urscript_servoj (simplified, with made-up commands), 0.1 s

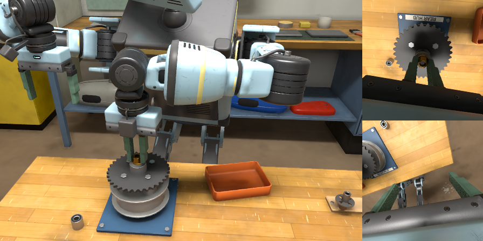R joints 141 52 -79 115 112 -107 67, 429 -238 1024, 1 1 -100, 1 -100 -1, 110. L joints 133 12 -87 90 -80 94 -103, 497 -1 930, 0 -1 -100, 2 100 -1, 21. Torso joints 318. Base. Camera 1024 226 1344, -85 -20 -49, -23 97 0
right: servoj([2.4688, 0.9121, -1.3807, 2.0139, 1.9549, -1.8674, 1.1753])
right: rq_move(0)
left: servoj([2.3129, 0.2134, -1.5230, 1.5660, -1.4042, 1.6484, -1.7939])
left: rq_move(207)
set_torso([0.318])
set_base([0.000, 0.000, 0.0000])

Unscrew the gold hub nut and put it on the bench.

right: servoj([2.4788, 0.9097, -1.3757, 2.0086, 1.9620, -1.8753, 1.1759])
left: servoj([2.3583, 0.2094, -1.5607, 1.5543, -1.3570, 1.6273, -1.3341])
left: rq_move(255)
set_torso([0.314])
set_base([0.000, 0.000, 0.0001])
